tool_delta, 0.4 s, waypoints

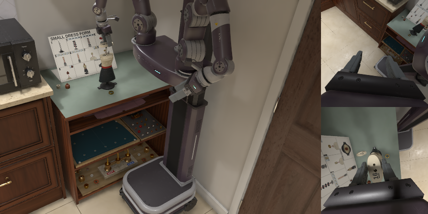R -263 780 1740, 19 98 12, 59 -2 -81, 42. L 110 650 1016, -68 70 22, 32 1 95, 69. Base. Camera 1884, 4 58 81, 100 -7 0

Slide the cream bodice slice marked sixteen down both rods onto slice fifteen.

R498501508500500500490 L500500500 B500500500
